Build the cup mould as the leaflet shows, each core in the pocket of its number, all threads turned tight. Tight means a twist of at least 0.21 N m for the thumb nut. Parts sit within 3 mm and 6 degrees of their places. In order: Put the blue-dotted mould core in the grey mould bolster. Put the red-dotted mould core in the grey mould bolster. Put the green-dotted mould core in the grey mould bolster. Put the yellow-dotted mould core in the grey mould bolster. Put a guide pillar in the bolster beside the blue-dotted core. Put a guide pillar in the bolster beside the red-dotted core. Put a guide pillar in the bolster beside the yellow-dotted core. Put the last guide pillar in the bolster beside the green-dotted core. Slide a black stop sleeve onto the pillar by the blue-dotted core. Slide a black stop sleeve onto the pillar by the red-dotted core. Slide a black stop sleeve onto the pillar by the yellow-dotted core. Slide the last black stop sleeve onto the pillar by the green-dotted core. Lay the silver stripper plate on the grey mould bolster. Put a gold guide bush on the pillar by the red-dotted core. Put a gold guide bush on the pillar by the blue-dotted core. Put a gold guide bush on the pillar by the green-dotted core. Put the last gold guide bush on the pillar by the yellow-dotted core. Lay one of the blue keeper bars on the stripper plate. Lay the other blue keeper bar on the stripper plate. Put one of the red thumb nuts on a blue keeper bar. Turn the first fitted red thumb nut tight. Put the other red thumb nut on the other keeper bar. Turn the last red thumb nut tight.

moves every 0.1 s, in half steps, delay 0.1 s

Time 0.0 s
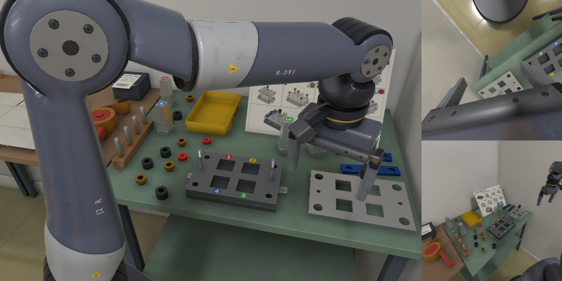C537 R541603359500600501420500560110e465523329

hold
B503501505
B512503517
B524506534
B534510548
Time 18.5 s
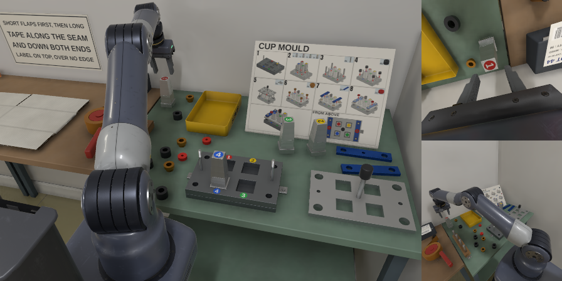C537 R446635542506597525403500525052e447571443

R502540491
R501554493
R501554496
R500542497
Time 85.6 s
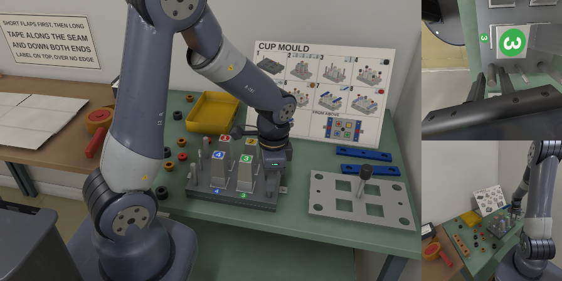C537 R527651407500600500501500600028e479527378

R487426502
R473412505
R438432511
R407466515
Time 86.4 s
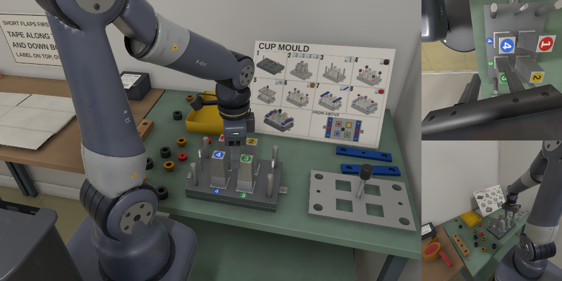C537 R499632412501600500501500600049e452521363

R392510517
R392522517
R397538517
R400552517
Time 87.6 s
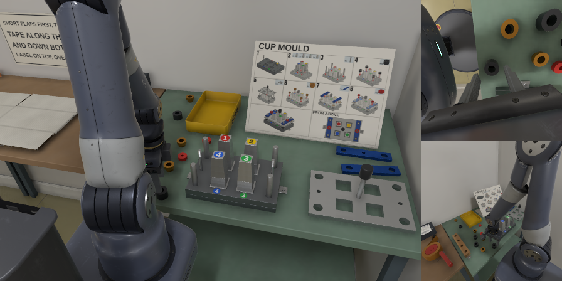C537 R454659418500600499500501600049e452524383

hold
hold
R501514496
R501528496
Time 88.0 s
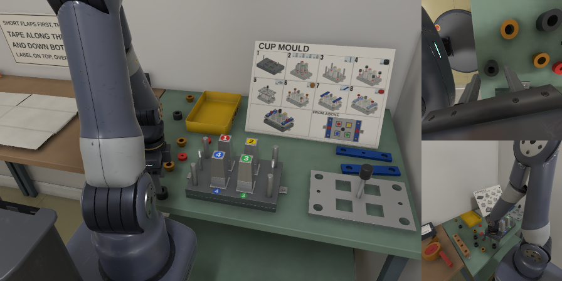C537 R454660418500600500500500600049e452524385

R501538499
R501538499
R501528499
R500516500
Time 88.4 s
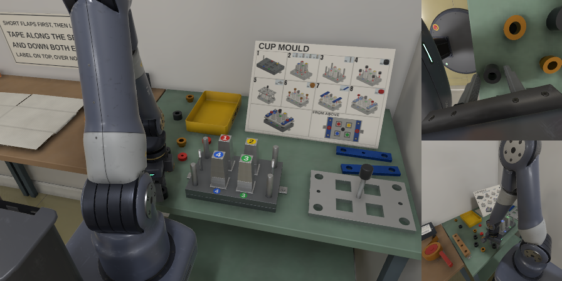C537 R454668418500600499500501600049e453528396

hold
hold
hold
R501500499500500500460
R501500499500500500460
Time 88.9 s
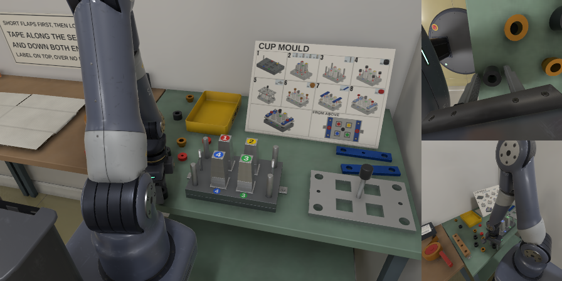C537 R454668418500600500500500600049e453528397

R501500499500500500460
R501500499501500501460
hold
R500500500500500500500
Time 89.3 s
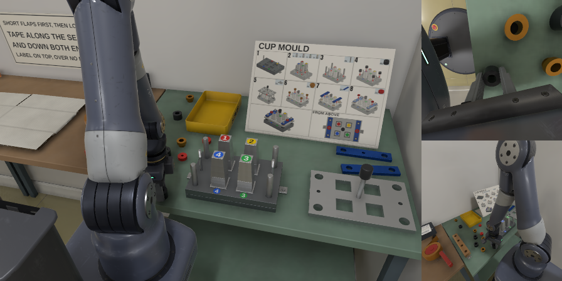C537 R454669418499600500500500600031e453528397

hold
hold
hold
R501478499
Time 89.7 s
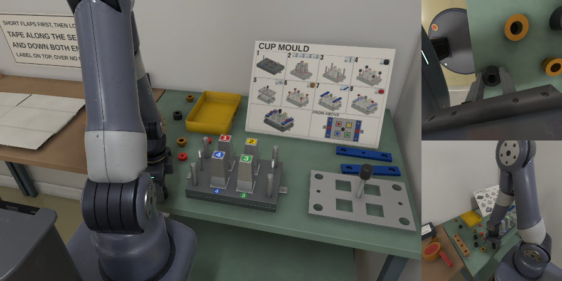C537 R454669418500600500500500600030e453528397

R501458499
R501442499
R500434500
R500430500
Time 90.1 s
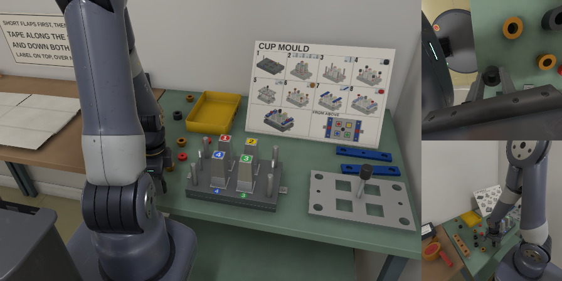C537 R454659418500600500500500600030e452523380

R504430498
R521430501
R541434503
R571446506
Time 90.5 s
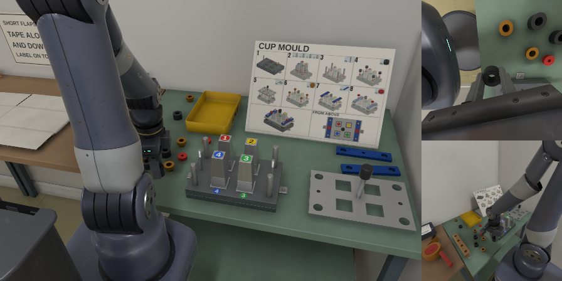C537 R457644418499600500500500600030e450521362

R591460508
R589478506500502497500
R572492504
R541504503
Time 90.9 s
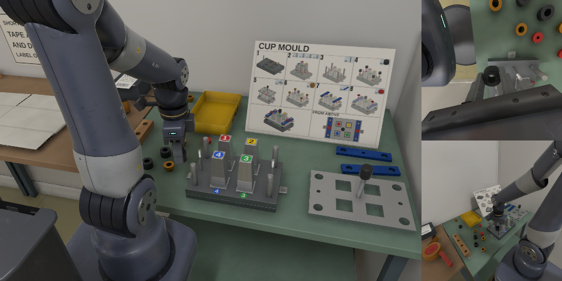C537 R474636419500600500501500600030e451521363

R516512501
R503510500
R500504500
hold
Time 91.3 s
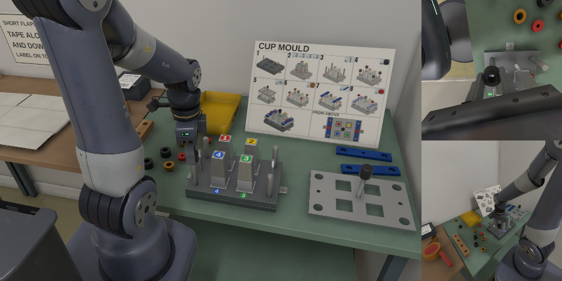C537 R478638420500600500501500600030e452521365

hold
R500508500
R501518501499498501500
R501520501
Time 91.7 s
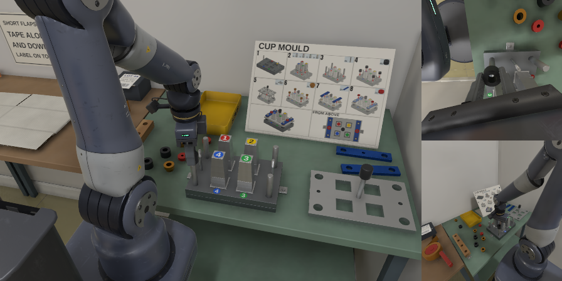C537 R478640420500600500500500600030e453521367

R500516500
R499512499
R500508500
R500504500
